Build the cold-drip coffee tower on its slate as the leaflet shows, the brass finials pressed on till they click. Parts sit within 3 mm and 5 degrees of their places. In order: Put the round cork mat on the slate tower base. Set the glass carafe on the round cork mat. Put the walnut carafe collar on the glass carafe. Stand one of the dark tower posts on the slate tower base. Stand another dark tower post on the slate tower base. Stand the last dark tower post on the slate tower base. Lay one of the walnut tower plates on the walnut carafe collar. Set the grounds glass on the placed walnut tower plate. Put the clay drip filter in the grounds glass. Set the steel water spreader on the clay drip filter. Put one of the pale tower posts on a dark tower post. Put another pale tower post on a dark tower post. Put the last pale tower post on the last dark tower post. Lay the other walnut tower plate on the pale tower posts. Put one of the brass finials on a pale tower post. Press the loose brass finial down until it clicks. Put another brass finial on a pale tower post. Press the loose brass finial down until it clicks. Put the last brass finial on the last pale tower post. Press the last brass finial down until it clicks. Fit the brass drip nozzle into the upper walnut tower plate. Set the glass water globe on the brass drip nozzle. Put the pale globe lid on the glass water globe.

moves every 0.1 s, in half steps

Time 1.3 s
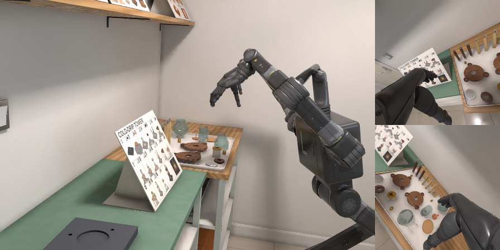C513 R561569764500600499401500488096t515488623i521606624m504606625r487607622l472604602e640571791 L545568663500600500599500513096t515512623i521394624m504394625r487393622l472396602e597543595

R503496499 L503498499
R505490498 L505490498e492506505
R507474498499500502500e513474501 L509472499499500502500e481512510
R509454499e522450500 L509452499e477508515
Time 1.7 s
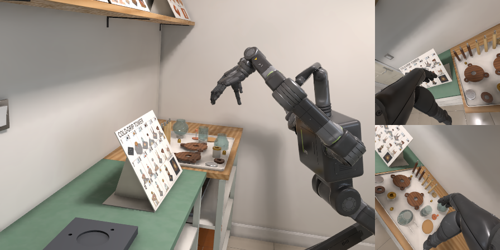C513 R562566764500600499401500488096t515488623i521606624m504606625r487607622l472604602e641568791 L546564663499600500599501513096t515512623i521394624m504394625r487393622l472396602e595544595

R509442499501500503500e524430499 L507442498e481500521
R505442498e521424495 L503442497e486496525
R499448497e517430496 L501452498500500500500e488498525
R494458498e511438498 L495462496e491500524
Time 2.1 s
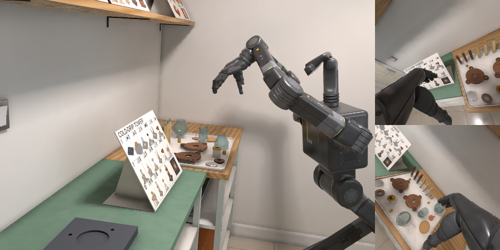C513 R562554764499600500401499487096t515488623i521606624m504606625r487607622l472604602e645553790 L547553663499600500599501513096t515512623i521394624m504394625r487393622l472396602e592544600

R494472498501500498500e510452502 L494476498e489508523
R497490497 L495494496501500498500e486524520
R499500497
hold
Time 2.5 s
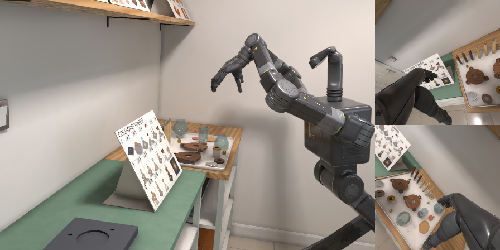C513 R561553764501600500401501487096t515488623i521606624m504606625r487607622l472604602e646547790 L545552663500600500599500513096t515512623i521394624m504394625r487393622l472396602e590547603

hold
hold
hold
B504497497
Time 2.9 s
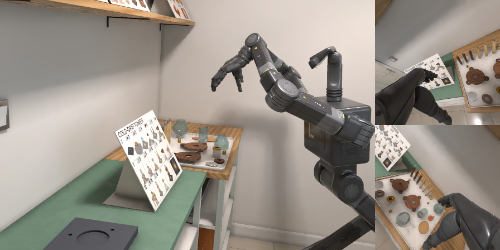C513 R561553764500600500401500487096t515488623i521606624m504606625r487607622l472604602e646547790 L545552663500600500599500513096t515512623i521394624m504394625r487393622l472396602e590547603

B515490491
B528481484
B538475479
B541473477
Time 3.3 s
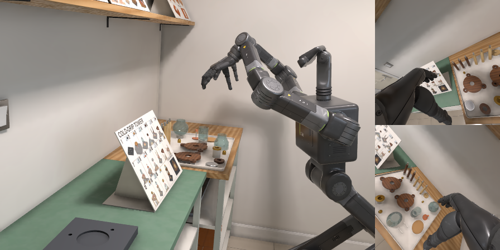C513 R553553776500600500400500492096t515488623i521606624m504606625r487607622l472604602e641547797 L532552676500600500600500508096t515512623i521394624m504394625r487393622l472396602e577547612

B538474478
B528481484
B514491492
hold
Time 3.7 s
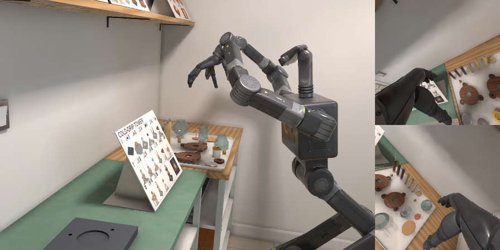C513 R546554787501600499400501496096t515488623i521606624m504606625r487607622l472604602e634547805 L521552688500600500600500504096t515512623i521394624m504394625r487393622l472396602e562547622

L513492488
hold
hold
hold
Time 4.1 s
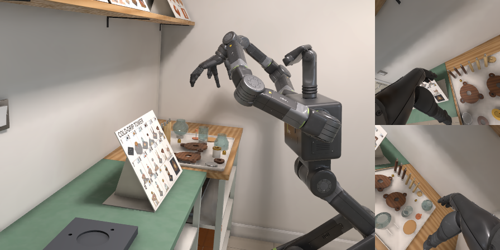C513 R548553786500600500400500496096t515488623i521606624m504606625r487607622l472604602e635547804 L523552686500600500600500504096t515512623i521394624m504394625r487393622l472396602e562547623

hold
hold
hold
hold
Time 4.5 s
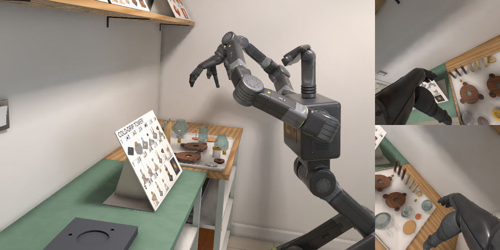C513 R548553786500600500400500496096t515488623i521606624m504606625r487607622l472604602e634547804 L523551686500600500600500504096t515512623i521394624m504394625r487393622l472396602e562547622

hold
L501496487500498500500
L502494473500494500500e504488480
L503490448500488500500e509478454
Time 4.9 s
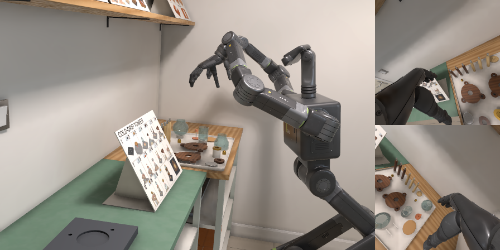C513 R547553786500600500400500496096t515488623i521606624m504606625r487607622l472604602e634547804 L523551683500600500600500507096t515512623i521394624m504394625r487393622l472396602e562546620

L504484424500484500500e517466436
L504482403500480500500e526458418
L504478392500476500500e536452413
L502480389500476500500e545452412
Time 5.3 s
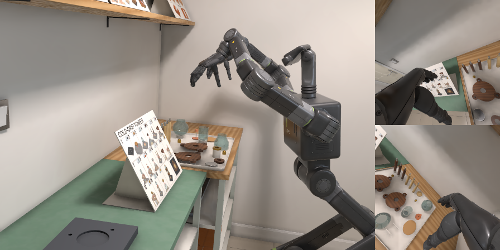C513 R547553786500600500400500496096t515488623i521606624m504606625r487607622l472604602e634546804 L523548663500600500598500522096t515512623i521394624m504394625r487393622l472396602e567538604

L503480387500474500500e554450418
L502478389500476500500e560452424
L503478387500476500500e561458431
L504478386500474500500e564460439
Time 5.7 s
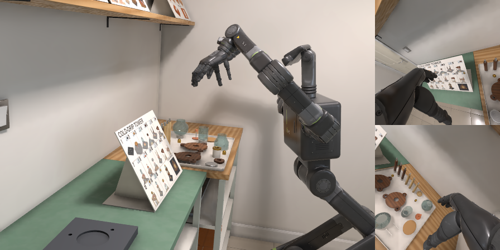C513 R547553786500600500400500496096t515488623i521606624m504606625r487607622l472604602e634547804 L523544641500600500592500539096t515512623i521394624m504394625r487393622l472396602e579529588

L503480387500474500500e563466447
L503480387500476500500e551482451
L503480387500476500500e545488457
L501480387500474500500e543490461
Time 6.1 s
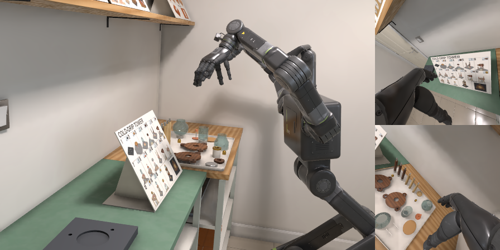C513 R548553786500600500400500496096t515488623i521606624m504606625r487607622l472604602e634547804 L523540618500600501584500554096t515512623i521394624m504394625r487393622l472396602e590524577

L501480387500474500500e537496465
L503480387498476499500e528504468
L502482389497476501500e522508470
L501480387499474502500e521508474
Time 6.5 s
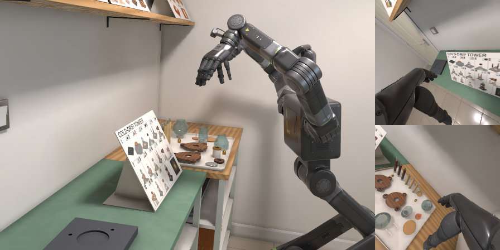C513 R548553786500600500400500496096t515488623i521606624m504606625r487607622l472604602e634547805 L523537595500600500573500568096t515512623i521394624m504394625r487393622l472396602e596525570

L501480387500474500500e517508479
L501480387498476499500e513506484
L503480387498476499500e512504485
L502482389500474500500e508504490
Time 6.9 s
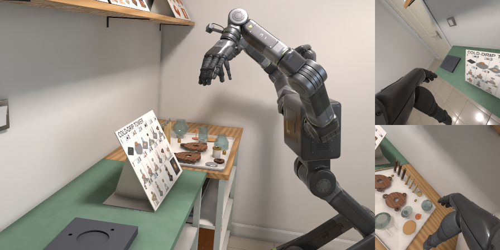C513 R548553786500600500400500496096t515488623i521606624m504606625r487607622l472604602e634547804 L523533572500600500560500580096t515512623i521394624m504394625r487393622l472396602e599526566

L502482391499474502500e504502495
L501484397497478501500e500502500
L502484413498482499500e496500505
L501488436500486500500e493498508
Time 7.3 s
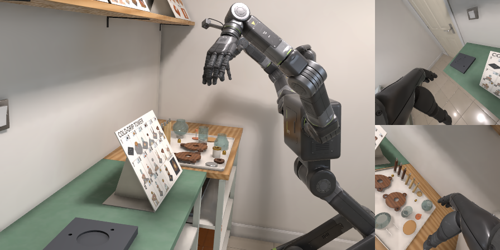C513 R548553786500600500400500496096t515488623i521606624m504606625r487607622l472604602e634547805 L523530553500600501547499588096t515512623i521394624m504394625r487393622l472396602e599526566

L501492458499490502500
L502496477497494501500
L502496488
hold
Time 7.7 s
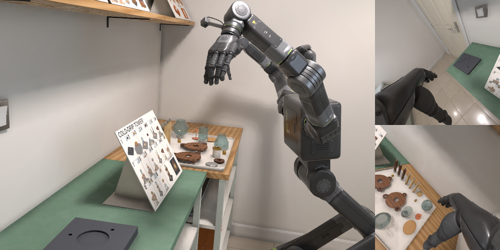C513 R548553786500600500400500496096t515488623i521606624m504606625r487607622l472604602e634547804 L523529548500600500544500590096t515512623i521394624m504394625r487393622l472396602e599526567

L501498498
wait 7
Ri501500500r500492501l500499501
Ri502500500m501500500r500462496l502480507
Rm502500500r502438471l505448498
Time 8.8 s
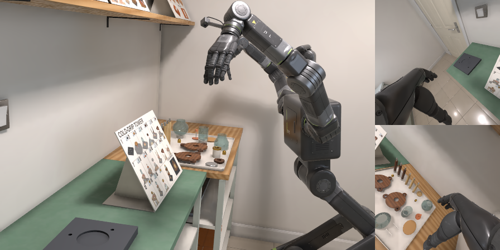C513 R548553786500600500400500496096t515488623i522605624m504606625r487592623l472599605e634547804 L523529548500600500544500590096t515512623i521394624m504394625r487393622l472396602e599526567

Ri502500500m502500500r502448450l507438471
Rr503475452l505460452
hold
Rl500501483
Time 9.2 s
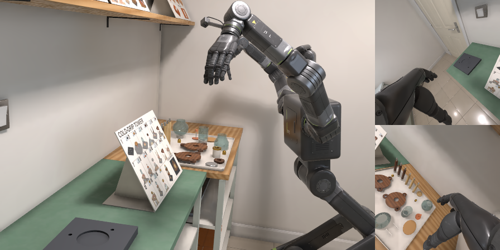C513 R548553786500600500400500496096t515488623i524605624m506606625r490540569l478538565e634547804 L523529548500600500544500590096t515512623i521394624m504394625r487393622l472396602e599526567

Rl500501497
Rr500500499l501500498
R502500501
R504504506l500500499
R506508513e509508504
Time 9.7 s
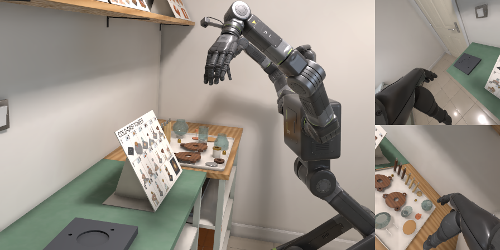C513 R548553786500600500400500496096t515488623i524605624m506606625r490540566l479539560e634548805 L523529548500600500544500590096t515512623i521394624m504394625r487393622l472396602e599526567

R508514518e514510503
R511518521500498500500e516514504 L503498499
R510524523498496499500e515520506
R510528525e514522508
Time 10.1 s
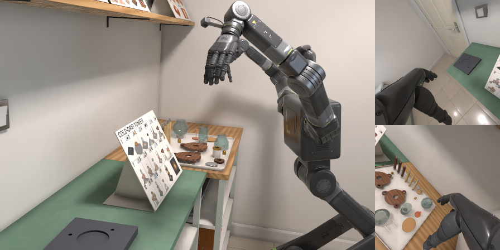C513 R549557791500600499400500495096t515488623i524605624m506606625r490540566l478539560e637551806 L523529548500600500544500590096t515512623i521394624m504394625r487393622l472396602e599526567

R509534527498496499500e516526508
R509538527498494499500e516530508
R508544524498492499500e514534508
R505546519498492499500
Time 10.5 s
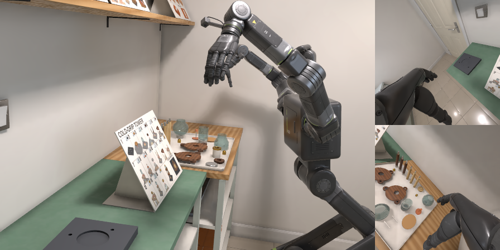C513 R551565796500600497400500491096t515488623i524605624m506606625r490540566l478539560e640557807 L523529548500600500544500590096t515512623i521394624m504394625r487393622l472396602e599526567

R501550513498490499500 L501498498
R497550507498486499500e503538508
R495552502498484499500e499542508
R491552496498484499500e491540507
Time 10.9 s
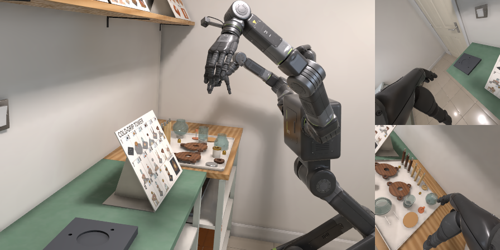C513 R550576798501600496402500482096t515488623i524605624m506606625r490540566l478539560e641565809 L523529548500600500544500590096t515512623i521394624m504394625r487393622l472396602e599526567

R488550491500484500500e492534505
R486546486500482500500e490532505
R485540483502480501500e483528504
R485538479502480501500e481526504
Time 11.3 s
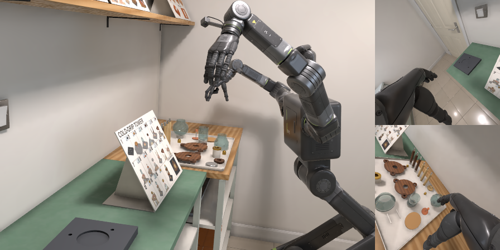C513 R547586796501600496405500470096t515488623i524605624m506606625r490540566l478539560e639571810 L523529548500600500544500590096t515512623i521394624m504394625r487393622l472396602e599526567

R483534478502482501500e484518502
R485530477502484501500e481518504
R487524478504484501500e484516502
R488518480503486503500e484512502
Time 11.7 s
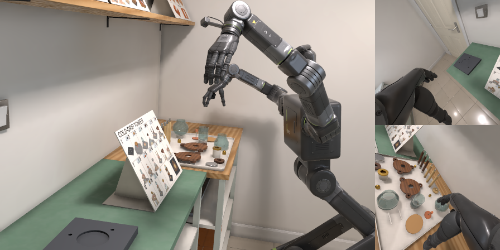C513 R544593792501600498409500458096t515488623i524605624m506606625r490540566l478539560e635575810 L523529548500600500544500590096t515512623i521394624m504394625r487393622l472396602e599526567

R489516483504488501500
R492512486502490501500
R494508487502492501500
R497504492502494501500
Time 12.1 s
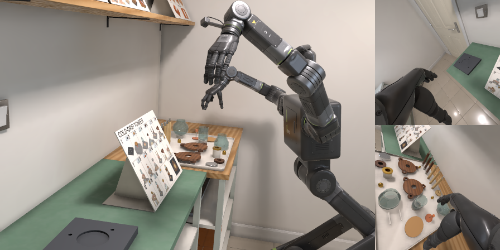C513 R542596789500600499413500451096t515488623i524605624m506606625r490540566l478539560e633576810 L523529548500600500544500590096t515512623i521394624m504394625r487393622l472396602e599526567

hold
R501498498
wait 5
R503496499
hold
hold
hold
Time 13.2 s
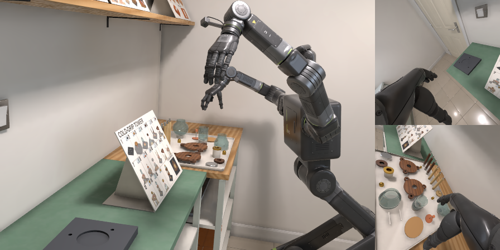C513 R542596789500600500413500450096t515488623i524605624m506606625r490540566l478539560e633576810 L523529548500600500544500590096t515512623i521394624m504394625r487393622l472396602e599526567

R501510496i500497501
R501526496t500507502i500494502m500497501r500501499l501500499
R503554499t500502501i500498501m500498500r500501500
R503578499499500502500t500505501i500497501m500497500e525508501
